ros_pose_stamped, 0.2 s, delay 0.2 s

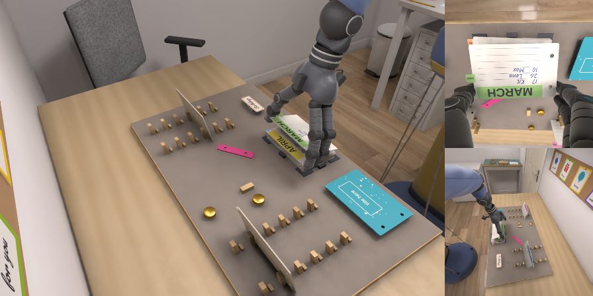R 748 -103 82, 28 -2 -96, 6 100 -1, 147, tips 0 -90 175, 15 74 179, -15 85 180. Base. Camera 1160 328 571, -35 -66 -67, -87 50 -3
pose: {position: {x: 0.7480, y: -0.1030, z: 0.0818}, orientation: {x: 0.029, y: 0.989, z: -0.008, w: 0.142}}
gripper: {position: 0.1465}
thumb: {thumb_x: 0.0000, thumb_y: -0.0900, thumb_z: 0.1749}
index: {index_x: 0.0152, index_y: 0.0735, index_z: 0.1789}
middle: {middle_x: -0.0152, middle_y: 0.0846, middle_z: 0.1799}
base: {forward: 0.0000, left: 0.0000, turn_left: 0.000}

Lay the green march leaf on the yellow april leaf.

pose: {position: {x: 0.7498, y: -0.1083, z: 0.0693}, orientation: {x: 0.028, y: 0.991, z: -0.008, w: 0.128}}
gripper: {position: 0.1317}
thumb: {thumb_x: 0.0000, thumb_y: -0.0872, thumb_z: 0.1759}
index: {index_x: 0.0152, index_y: 0.0690, index_z: 0.1794}
middle: {middle_x: -0.0152, middle_y: 0.0845, middle_z: 0.1800}
base: {forward: 0.0001, left: 0.0001, turn_left: 0.000}
